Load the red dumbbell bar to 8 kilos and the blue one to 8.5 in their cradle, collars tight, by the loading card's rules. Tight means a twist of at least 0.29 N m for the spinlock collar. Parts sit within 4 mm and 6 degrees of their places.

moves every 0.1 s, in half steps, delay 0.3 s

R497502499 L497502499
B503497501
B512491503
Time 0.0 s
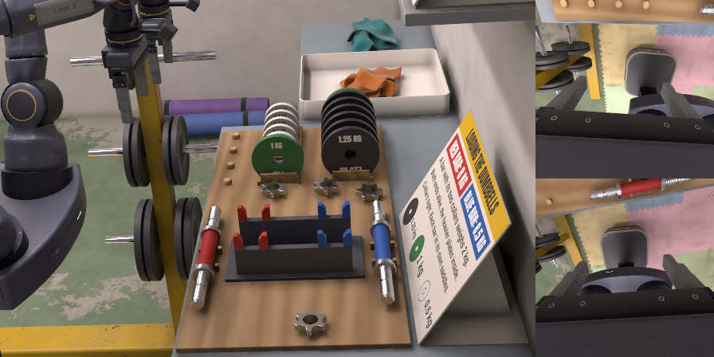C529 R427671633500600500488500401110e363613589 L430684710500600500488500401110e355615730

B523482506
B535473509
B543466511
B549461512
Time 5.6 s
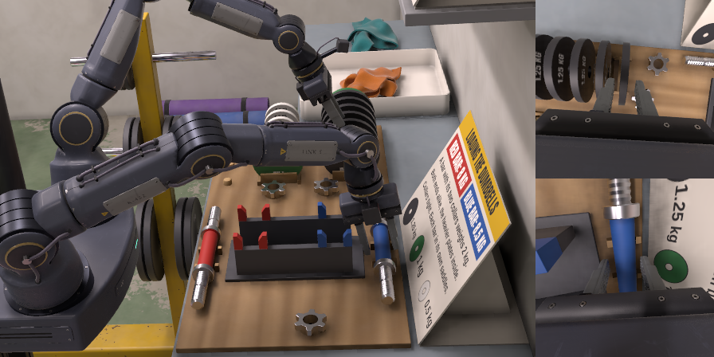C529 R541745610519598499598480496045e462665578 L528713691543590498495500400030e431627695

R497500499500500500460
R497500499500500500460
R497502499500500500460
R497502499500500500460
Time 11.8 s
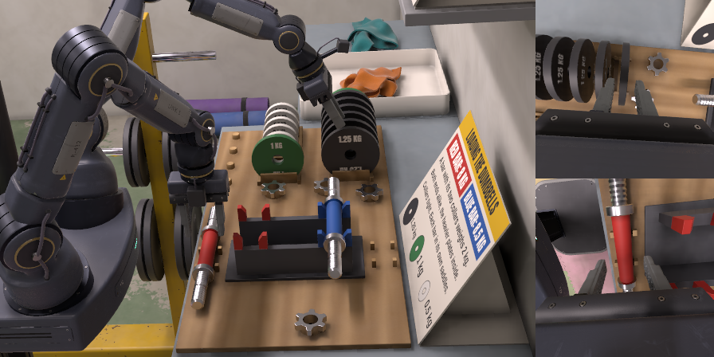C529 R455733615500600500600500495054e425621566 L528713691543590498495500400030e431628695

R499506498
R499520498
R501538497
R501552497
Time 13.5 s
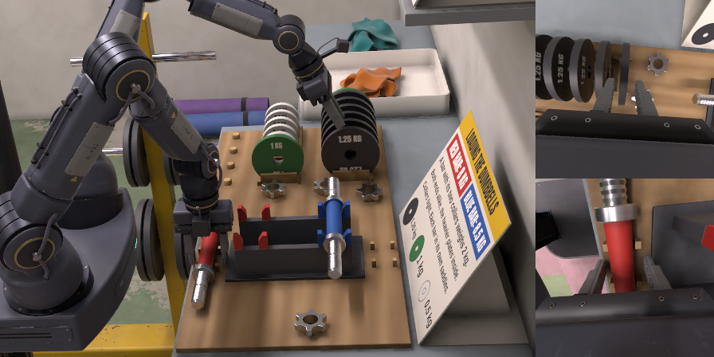C529 R455749614500600500600500495053e434628573 L528713691543590498495500400030e431628695

hold
hold
hold
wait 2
R502480499
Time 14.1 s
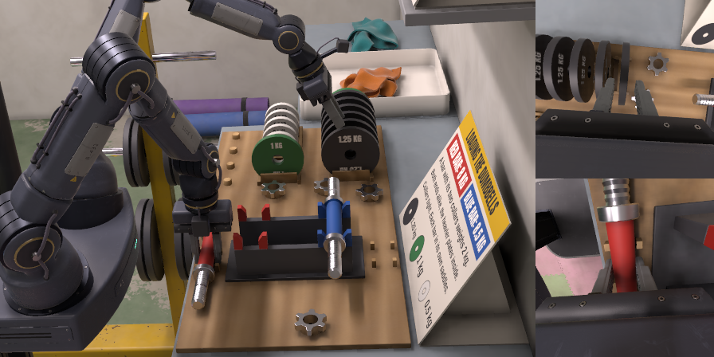C529 R455749614500600500600500495030e434628573 L528713691543590498495500400030e431628695

R502456499
R501424502
R497396499
R502384499
R515390499
R547424499
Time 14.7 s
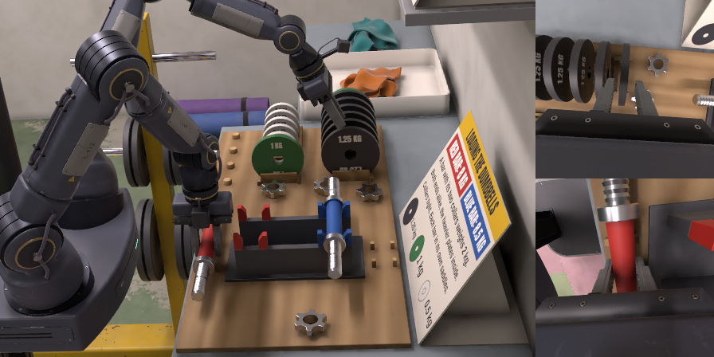C529 R455742614500600499600500495030e431625570 L528713691543590498495500400030e431628695

R579454497
R593482495
R591492495
R564504495
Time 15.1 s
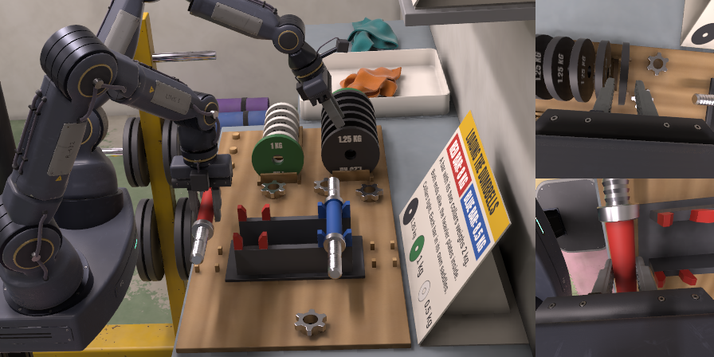C529 R459722614500600500600500495030e422620562 L528713691543590498495500400030e431627695

R538510497
R515508499
hold
hold
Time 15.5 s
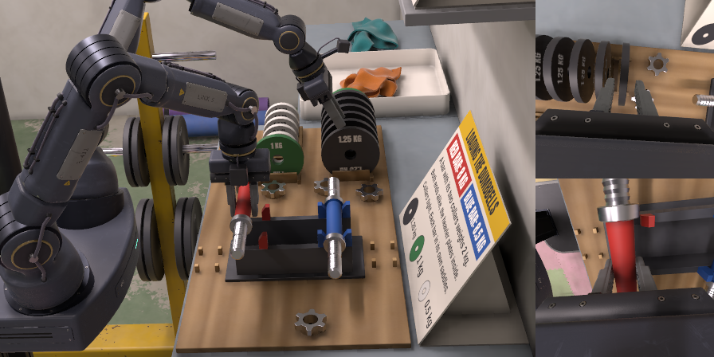C529 R477722613499600500600501495030e431625563 L528713691543590498495500400030e431627695

hold
R496506500 L506516499
R496522500 L515532499
R495532498 L521548498
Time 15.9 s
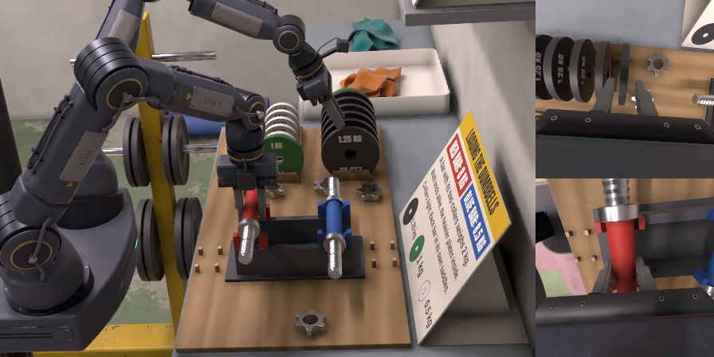C529 R479724613500600500600500495030e433626564 L528713691543590498495500400030e431627695

R497528499 L523552498
R497520499 L519548497
R497512499 L514534497499500498500
R496502497 L506518499
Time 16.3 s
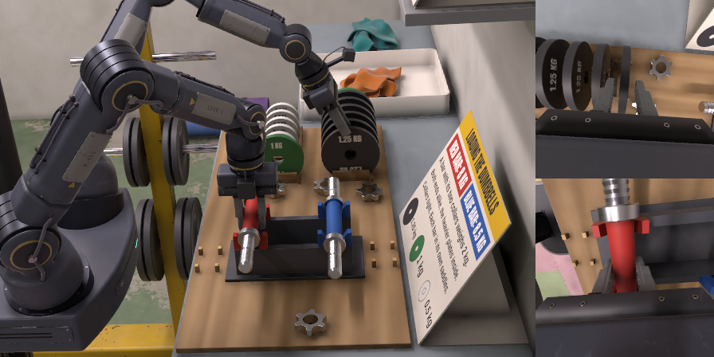C529 R478730613500600500600500495030e435627565 L531720691543590498495500400030e435630695

hold
hold
R499502498502500499524 L498500496500500500477
hold
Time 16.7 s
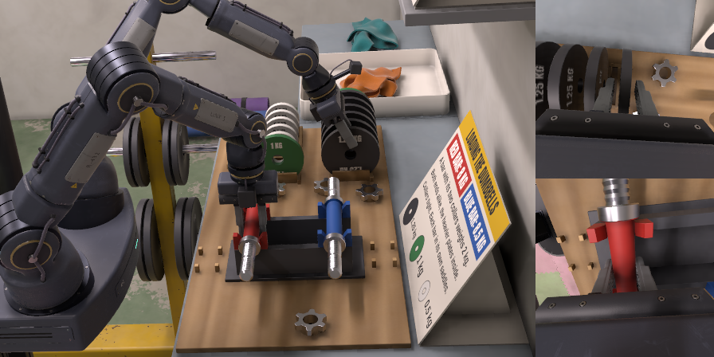C529 R478733613500600500600500495030e436629566 L534726691544590498495500400030e441634695

hold
hold
hold
hold
hold
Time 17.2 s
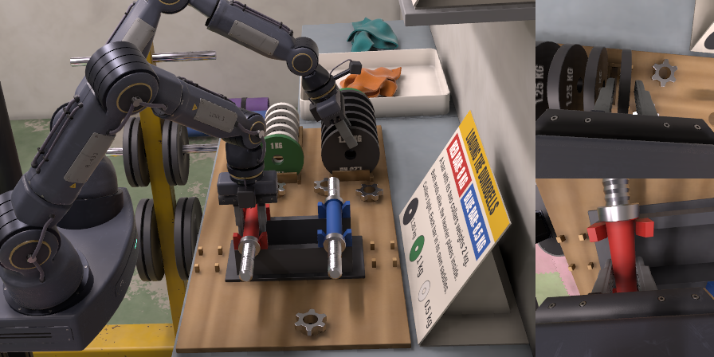C529 R478733613500600500600500495030e436629566 L534726691544590498495500400028e441635695

hold
R497502499
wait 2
R497478499 L496488497
R496454497 L496472497
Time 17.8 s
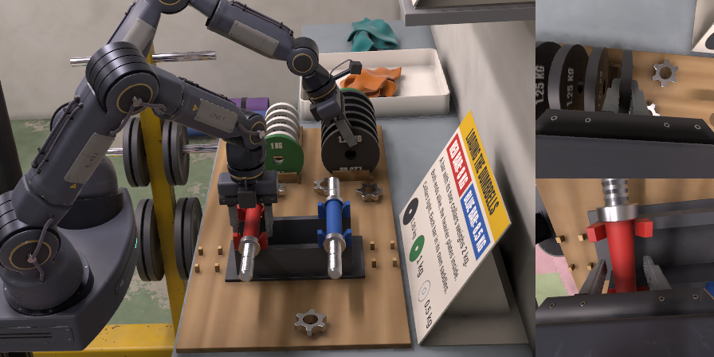C529 R479733613500600501600500495054e437629566 L534726691544590498495500400013e441635695

R491426491 L496446497
R482416477 L499422494
R466418450 L491418478
R451434422 L479426452
